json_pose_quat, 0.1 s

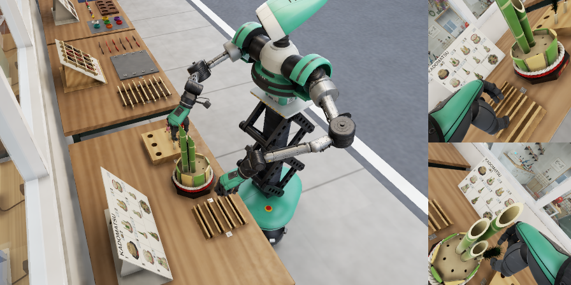R 580 10 261, -1 0 -100, 99 16 -1, 20, tips 15 22 124, 15 70 125, 7 44 63, -10 43 56, -22 41 51. L 527 290 126, 1 0 -100, -86 51 -1, 37, tips 15 -21 124, 24 -73 125, 7 -72 125, -10 -40 66, -21 -39 60. Base. Camera 1095 1007 1241, -42 -61 -67, -82 57 0
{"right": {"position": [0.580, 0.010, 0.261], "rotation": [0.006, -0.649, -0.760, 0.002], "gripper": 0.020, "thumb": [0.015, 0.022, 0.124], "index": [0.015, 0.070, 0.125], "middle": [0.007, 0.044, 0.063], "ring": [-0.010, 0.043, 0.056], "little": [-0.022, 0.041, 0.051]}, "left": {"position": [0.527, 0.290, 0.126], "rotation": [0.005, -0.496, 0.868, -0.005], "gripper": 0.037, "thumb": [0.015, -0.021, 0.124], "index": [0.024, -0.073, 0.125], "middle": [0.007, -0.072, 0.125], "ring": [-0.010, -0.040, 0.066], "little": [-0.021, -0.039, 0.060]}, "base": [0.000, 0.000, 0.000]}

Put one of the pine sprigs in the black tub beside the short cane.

{"right": {"position": [0.580, 0.009, 0.256], "gripper": 0.005, "thumb": [0.015, 0.034, 0.122], "index": [0.016, 0.059, 0.122], "middle": [0.007, 0.045, 0.063], "little": [-0.021, 0.041, 0.052]}, "left": {"position": [0.527, 0.289, 0.126], "index": [0.024, -0.072, 0.126]}}
